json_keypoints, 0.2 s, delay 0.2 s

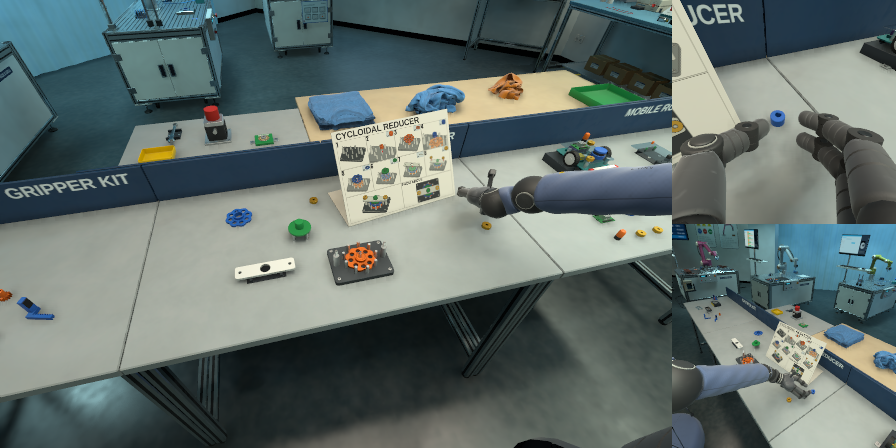R 860 -691 53, 73 -42 -53, -50 -86 0, 34, tips 0 -29 176, 15 27 178, -15 27 178. Base. Head -13 44. Camera 136 -28 748, 70 -16 -70, -23 -97 -1
{"arm": {"points": [772.3, -640.5, 116.6, 873.8, -667.8, 52.7, 846.6, -714.6, 52.4], "thumb": [0.0, -29.4, 176.4], "index": [15.2, 27.2, 177.7], "middle": [-15.2, 27.3, 177.6]}, "base": [0.0, 0.0, 0.000], "head": [-0.228, 0.769]}

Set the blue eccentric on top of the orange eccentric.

{"arm": {"points": [788.7, -648.8, 133.7, 884.7, -673.9, 60.9, 849.9, -714.4, 49.5], "thumb": [0.0, -29.2, 176.5], "index": [15.2, 27.5, 177.7], "middle": [-15.2, 27.7, 177.6]}}
